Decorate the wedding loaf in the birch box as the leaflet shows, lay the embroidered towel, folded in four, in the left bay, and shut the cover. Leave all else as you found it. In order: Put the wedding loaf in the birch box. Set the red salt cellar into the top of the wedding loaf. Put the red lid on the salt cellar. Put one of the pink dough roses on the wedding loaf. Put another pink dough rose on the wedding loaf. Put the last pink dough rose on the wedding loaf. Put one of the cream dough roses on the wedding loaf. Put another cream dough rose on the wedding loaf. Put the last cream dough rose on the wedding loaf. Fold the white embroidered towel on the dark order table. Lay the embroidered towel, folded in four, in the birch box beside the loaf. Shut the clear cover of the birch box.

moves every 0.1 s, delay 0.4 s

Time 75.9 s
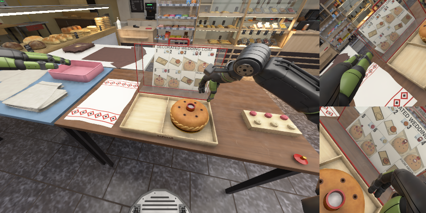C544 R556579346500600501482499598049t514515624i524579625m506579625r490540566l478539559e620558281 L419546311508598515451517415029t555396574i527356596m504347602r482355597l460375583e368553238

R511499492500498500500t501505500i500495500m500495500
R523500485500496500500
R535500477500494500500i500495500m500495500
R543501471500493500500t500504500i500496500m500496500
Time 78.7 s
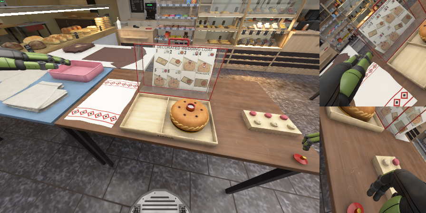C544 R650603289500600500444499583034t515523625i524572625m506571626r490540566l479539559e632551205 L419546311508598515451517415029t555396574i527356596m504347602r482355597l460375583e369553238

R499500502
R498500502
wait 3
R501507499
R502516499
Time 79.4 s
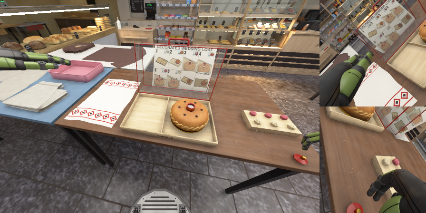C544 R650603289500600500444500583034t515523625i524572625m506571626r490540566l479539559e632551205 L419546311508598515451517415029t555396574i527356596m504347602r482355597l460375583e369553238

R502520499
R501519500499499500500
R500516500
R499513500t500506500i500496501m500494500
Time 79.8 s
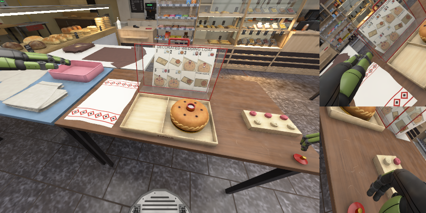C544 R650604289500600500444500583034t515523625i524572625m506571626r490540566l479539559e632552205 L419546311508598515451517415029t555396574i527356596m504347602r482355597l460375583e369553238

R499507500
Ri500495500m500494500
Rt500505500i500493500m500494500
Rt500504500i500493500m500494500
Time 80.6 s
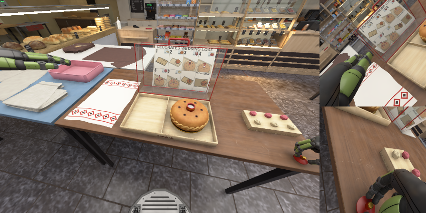C544 R651614289500600499444500583019t515530625i524565626m506563626r490540566l479539559e633552207 L419546311508598515451517415029t555396574i527356596m504347602r482355597l460375583e369553238

Rt499500500i500493499m500494499
Rt500506498i499497498m500497498
Rt501512496i498496498m500497497r500500497l500500498
R500498501t502517494i498496498m500496497
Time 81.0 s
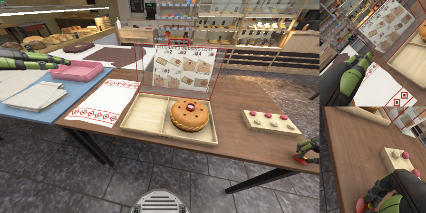C544 R651614289500600500444500583007t515534625i524557626m506556626r490540566l479539559e633552207 L419546311508598515451517415029t555396574i527356596m504347602r482355597l460375583e369553238

R500489501t501514495i499494498r500500497l501500497
R499478501i499493497r500500497
R497469502t501511496i498492497m499494497r500500497l501501498
R494464504i498493497r500500497l500500498
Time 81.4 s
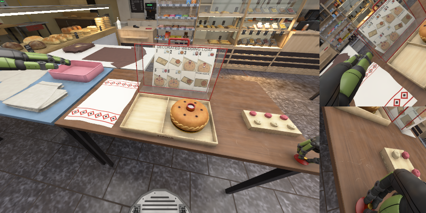C544 R651614289500600499444500583005t515535625i524555626m506554626r490540565l479539559e633552207 L419546311508598515451517415029t555396574i527356596m504347602r482355597l460375583e369553238

R484458510500501500500
R472456516t501510497i499494498m500495498r500501497l500500498
R460462522500501500500t501508498i499495498m500496498l500501498
R452472525500502500500r500501498l500501498e503500509
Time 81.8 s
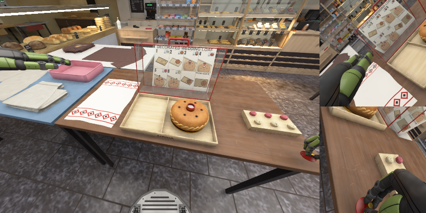C544 R650604289500600500444500583004t515536624i524555626m506555625r490540561l479540556e632551206 L419546311508598515451517415029t555396574i527356596m504347602r482355597l460375583e369553238

R448480527500502500500r500501498l500501498e505504515
R447484528500502500500e506504520
R446488528
R445492528500502501500r499501499l500501499
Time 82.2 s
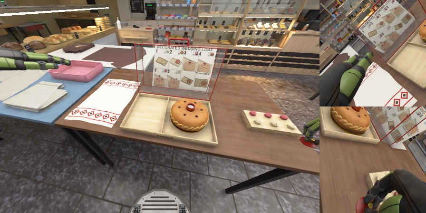C544 R637588296500600500445500584004t515536624i524555625m506555625r490541558l478540553e632550207 L419546311508598515451517415029t555396574i527356596m504347602r482355597l460375583e369553238

R445495528
R445499528
R445500528500501500500
R445501528
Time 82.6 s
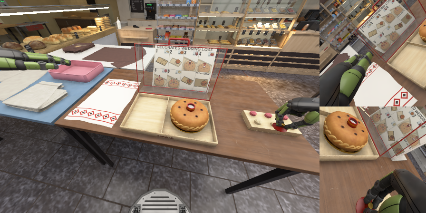C544 R617582306501600499447501585004t515536624i524555625m506554625r490542557l478541552e635551215 L419546311508598515451517415029t555396574i527356596m504347602r482355597l460375583e369553238

R445501527
R445500527500501501500
R445500527501502501500e484507558
R446500527
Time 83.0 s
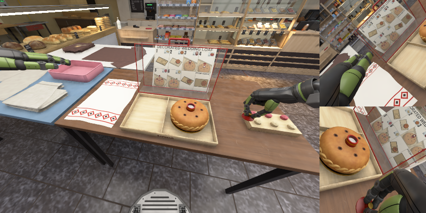C544 R593581318501600499449501586004t515536624i524555625m506554625r490542556l478542551e637554233 L419546311508598515451517415029t555396574i527356596m504347602r482355597l460375583e369553238

R449500525501501500500
R453501523500501500500t501510497i498494498r500501500
R461504519
R470507514
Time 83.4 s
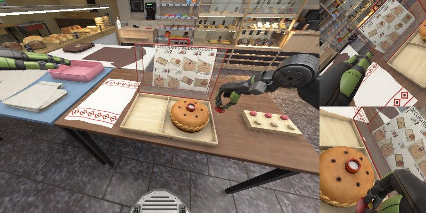C544 R567582331500600500450500587004t515536624i524555625m506554625r490542556l478542551e632558258 L419546311508598515451517415029t555396574i527356596m504347602r482355597l460375583e369553237

R480510508
R486511505
R493506502t501508497i499495498m500497499
hold
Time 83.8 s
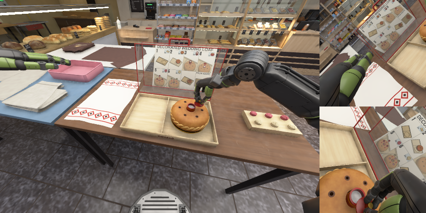C544 R548583341500600499451501587004t515536624i524555626m506554625r490543556l478542551e622560279 L419547311508598515451517414029t555396574i527356596m504347602r482355597l460375583e369552237

hold
hold
hold
R501500498
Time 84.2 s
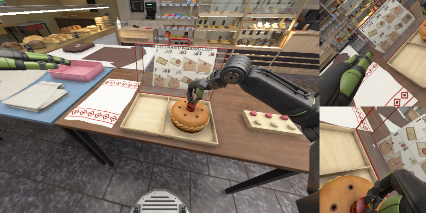C544 R542587343500600499451500587004t516536624i524556625m506555625r490543556l478542551e617562284 L419547311508598515451517414029t555396574i527356596m504347602r482355597l460375583e369553237

R502499497
hold
R502499499
hold
hold
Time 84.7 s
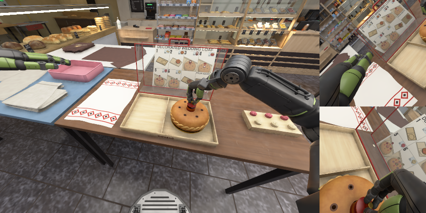C544 R542587343500600500451500587004t516536624i524556625m506555625r490543556l478542551e617562284 L419547311509598515451517414029t555396574i527356596m504347602r482355597l460375583e369553237

hold
R501501500
R501503501
R501505501
R500505500
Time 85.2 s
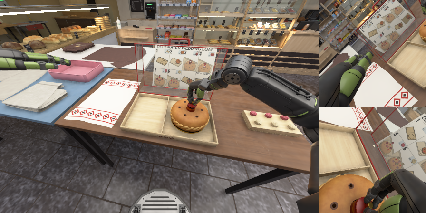C544 R543587342500600500451500587004t516536624i524556625m506555625r490543556l478542551e617562284 L419547311508598515451517414029t555396574i527356596m504347602r482355597l460375583e369553237

R500504499
hold
R501501499
Rt500511497i498494498m500496498
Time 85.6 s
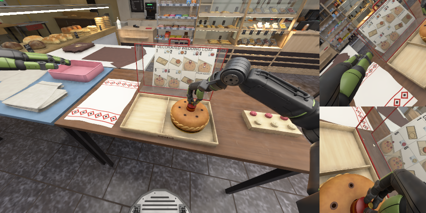C544 R543588343500600499451500587004t516536624i524556625m506555625r490543556l478542551e617563284 L419547311508598515451517414029t555396574i527356596m504347602r482355597l460375583e369553237

Rt501512497i498493498
Rt500507498i499496499m500498499
Rt500501500i500499500m500499500
Rt500498500i500502500m500502500
Rt500496499i500504499m500504500
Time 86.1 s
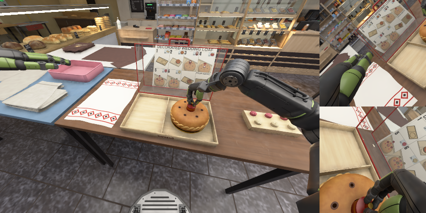C544 R543589343500600500451500587004t516536624i524555625m506554625r490543556l478542551e618563284 L419547311509598515451517415029t555396574i527356596m504347602r482355597l460375583e369553237

Rt500492499i501512500m500511500r500499501l500499501
Rt500491500i501511500m500514501r500500503l500500503
Rt500495501i500507500m500513501r500499504l500499504
Rt500499501i499501500m500505501r500498507l501498506
R501494499m501499500r500499504
R501483499r500501503l501499502
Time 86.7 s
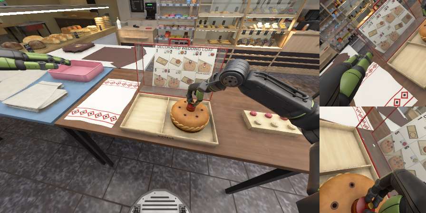C544 R543589343500600500451500587012t515532624i524560625m506557624r490543556l478542551e618563284 L419547311508598515451517414029t555396574i527356596m504347602r482355597l460375583e369553237

R508475498501501499500t500491500i500509500m500507500r500500502l500500502
R523475495t500490500i500510500m500509500r500500502e510486489
R539480494
R553489498r500499501l501500501
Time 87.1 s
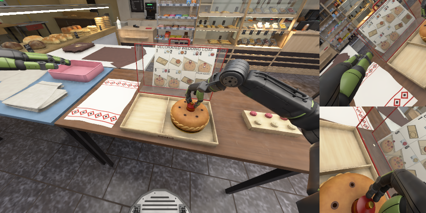C544 R543589343500600499451500587026t515527625i524567625m506569626r490541563l478540557e618563284 L419547311508598515451517414029t555396574i527356596m504347602r482355597l460375583e369553237

R562495503r500499501
R564498505
R563498506
R563499506
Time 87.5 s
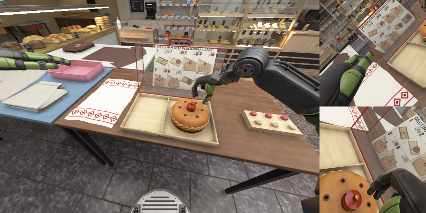C544 R552580342501600500452500588042t515518625i524575625m506576625r490541565l478540559e622559279 L419547311509598515451517415029t555396574i527356596m504347602r482355597l460375583e369553237

R563499505
R563499505500501500500
R563501503500504500500
R562505501500507500500
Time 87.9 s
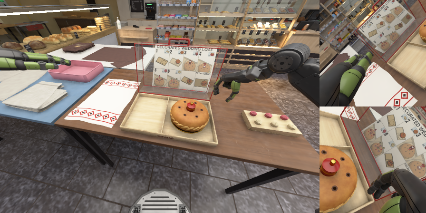C544 R575578343500600500452500588044t515517625i524576625m506576625r490540566l479539559e629559265 L419547311508598515451517415029t555396574i527356596m504347602r482355597l460375583e369553237

R562508498500510499500e506496485
R561511495500513499500
R560513493500516499500
R559516491500518500500
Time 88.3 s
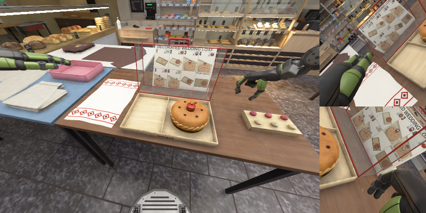C544 R602578346500600500453500588044t515517625i524576625m506576625r490540566l479539559e633559258 L419547311508598515451517415029t555396574i527356596m504347602r482355597l460375583e369553237

R559517491500520500500
R559518490500520499500
R556519491500520499500
R548521492500518499500
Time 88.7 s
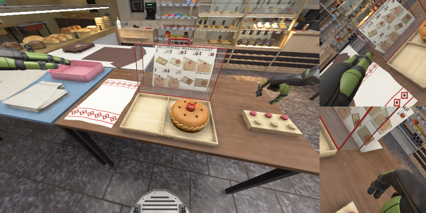C544 R632583344500600500471500596044t515517625i524576625m506576625r490540566l479539559e634558251 L419546311508598515451517415029t555396574i527356596m504347602r482355597l460375583e369553237

R538521494500516499500
R526518495500512499500
R515512497500508499500
R507505499
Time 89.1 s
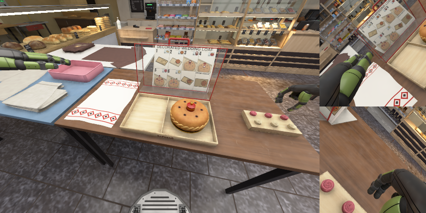C544 R657591341499600500500500600044t515517625i524576625m506576625r490540566l479539559e635558248 L419546311508598515451517415029t555396574i527356596m504347602r482355597l460375583e369553238

R501500500
hold
hold
hold
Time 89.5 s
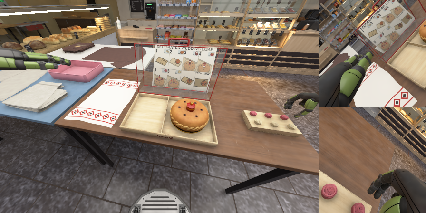C544 R670600338500600499519501598044t515517625i524576625m506576625r490540566l479539559e635559247 L419546311508598515451517415029t555396574i527356596m504347602r482355597l460375583e369553237

hold
R498499500
R497499501
hold
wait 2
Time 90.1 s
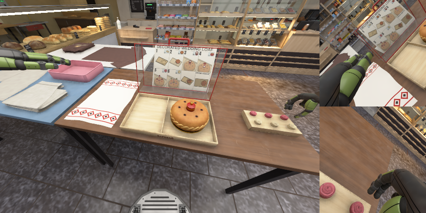C544 R670600339500600500520500598044t515517625i524576625m506576625r490540566l479539559e635559247 L419546311508598515451517415029t555396574i527356596m504347602r482355597l460375583e369553238

R499501499
R497510498501500500500
R496518497
R497520498
R498517500
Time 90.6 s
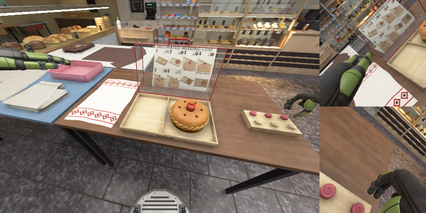C544 R670600339500600499519500598044t515517625i524576625m506576625r490540566l479539559e635559247 L419546311508598515451517415029t555396574i527356596m504347602r482355597l460375583e369553238

R500510500
R500504500
R499502500
hold
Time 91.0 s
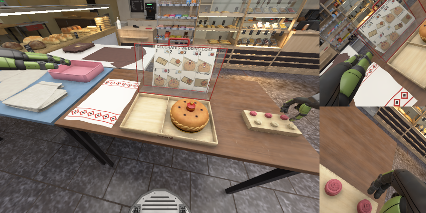C544 R668607338500600500520500598044t515517625i524576625m506576625r490540566l479539559e636560245 L419546311508598515451517415029t555396574i527356596m504347602r482355597l460375583e369553238

R499501499
hold
R500500500
hold
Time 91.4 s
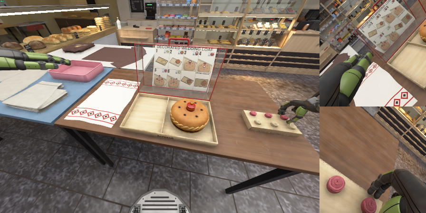C544 R669610338500600500519500598044t515517625i524576625m506576625r490540566l479539559e636560245 L419546311508598515451517415029t555396574i527356596m504347602r482355597l460375583e369553238

Rt499500500
hold
hold
R500497500
R500496500500499500500t499508500i500493500m500493500
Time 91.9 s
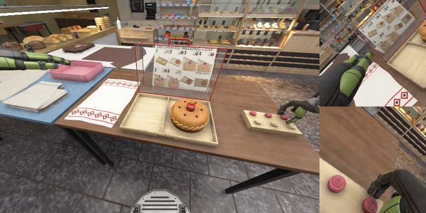C544 R669610338500600500519500598044t515517625i524576625m506576625r490540566l479539559e636561245 L419546311508598515451517415029t555396574i527356596m504347602r482355597l460375583e369553238

R500496500t500513500i500488500m500488500
Rt500512500i500488500m500488500
Rt501504499i499498499m500498499
Rt501504498i499499499m500500499r500500497l500500498
Rt501508498i499496499m500497499
R499496500t500506499r500500497l500500497
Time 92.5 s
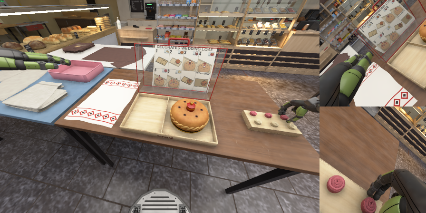C544 R669610338500600500519500598037t515521625i524573626m506573625r490540566l479539559e635560246 L419546311508598515451517414029t555396574i527356596m504347602r482355597l460375583e369553238

R499488500r500500497
R499479500l501500498
R497474500500499500500t500506499r500501498l500501498
R492472502500497500500
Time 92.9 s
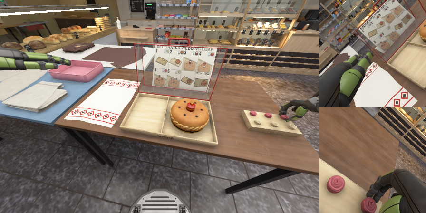C544 R669609338500600500519500598026t515527624i523568625m507568625r490540564l479540559e636560246 L419546311508598515451517415029t555396574i527356596m504347602r482355597l460375583e369553238

R479471505500491500500
R465471508500485500500
R453474509500481500500
R447478509500481501500
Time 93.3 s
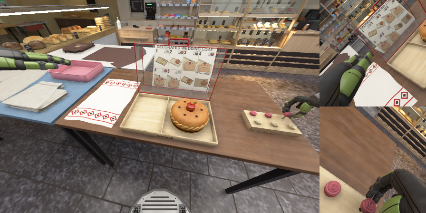C544 R668602338500600500518500598024t515527624i524566625m507566625r490540561l479540555e635559246 L419546311508598515451517415029t555396574i527356596m504347602r482355597l460375583e369553238

R444480509500481501500
R444482508499481500500
R444482507500482500500
R444483507500483501500e496500516
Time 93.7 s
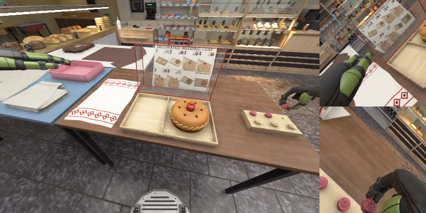C544 R655591341500600500499500600023t515528624i524566625m507566625r490541560l478541555e635559247 L419546311508598515451517415029t555396574i527356596m504347602r482355597l460375583e369553238

R443486505500486501500e496498515
R442489503500489501500
R442492499500493500500
R442494497500496500500
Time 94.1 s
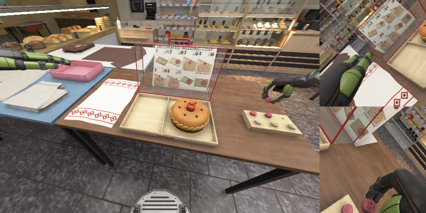C544 R631583345500600500471500596023t515528624i524566625m507566625r490541560l478541555e634559252 L419546311508598515451517414029t555396574i527356596m504347602r482355597l460375583e369553238

R441497496500499501500
R442499495500501501500
R442501494500502500500
R444501493500503500500e491499520
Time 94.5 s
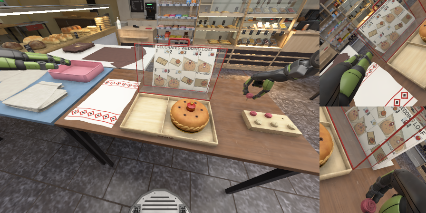C544 R610579346500600500456500590023t515528624i523566625m507566625r490541560l478541555e633559258 L419547311508598515451517415029t555396574i527356596m504347602r482355597l460375583e369553237

R449501493500503501500
R457502495500502501500
R468508497
R477513499
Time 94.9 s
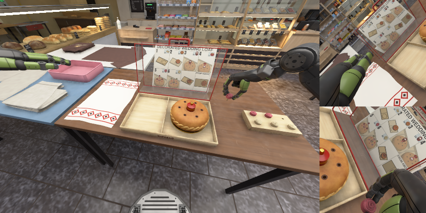C544 R581578344500600500456500590023t515528624i523566625m507566625r490541560l478541555e630560265 L419547311508598515451517414029t555396574i527356596m504347602r482355597l460375583e369553237

R484515500
R490513500
R495508499
hold
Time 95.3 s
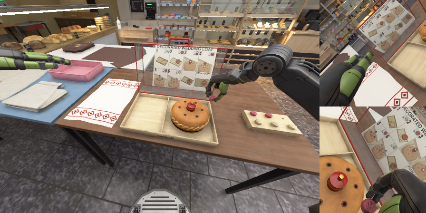C544 R564579342500600500458500591023t515528624i523566625m507566625r490541560l478541555e626560273 L419546311508598515451517414029t555396574i527356596m504347602r482355597l460375583e369553238

hold
R501499500500501500500
hold
R501499499
